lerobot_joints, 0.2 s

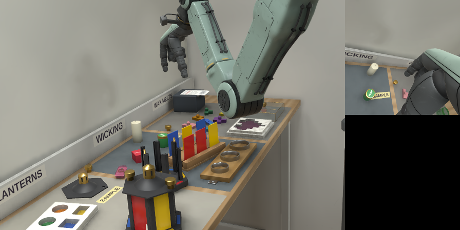R joints 20 30 114 2 -107 -2, 643 -182 279, 0 0 -100, 96 -29 0, 79, tips 19 -12 148, 19 120 149, 8 53 90, -13 48 80. Torso joints 694. Base. Camera -370 801 562, 69 -66 -29, -70 -71 -8
{"j1.pos": 20.4, "j2.pos": 30.1, "j3.pos": 113.8, "j4.pos": 1.9, "j5.pos": -106.8, "j6.pos": -2.3, "grip.pos": 69, "thumb_x.pos": 19.0, "thumb_y.pos": -11.7, "thumb_z.pos": 147.7, "index_x.pos": 19.4, "index_y.pos": 120.0, "index_z.pos": 149.3, "middle_x.pos": 8.1, "middle_y.pos": 52.7, "middle_z.pos": 89.7, "ring_x.pos": -13.5, "ring_y.pos": 48.4, "ring_z.pos": 80.0, "t1.pos": 693.6, "forward.pos": 0.0, "left.pos": 0.0, "turn_left.pos": 0.0}

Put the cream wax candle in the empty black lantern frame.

{"j1.pos": 18.7, "j2.pos": 30.5, "j3.pos": 110.3, "j4.pos": -0.8, "j5.pos": -103.7, "j6.pos": 0.4, "grip.pos": 58, "thumb_x.pos": 19.0, "thumb_y.pos": -3.6, "thumb_z.pos": 148.8, "index_x.pos": 19.4, "index_y.pos": 108.1, "index_z.pos": 149.7, "middle_x.pos": 7.8, "middle_y.pos": 52.7, "middle_z.pos": 90.4, "ring_x.pos": -12.9, "ring_y.pos": 48.4, "ring_z.pos": 79.9, "t1.pos": 693.6, "forward.pos": 0.0, "left.pos": 0.0, "turn_left.pos": 0.0}
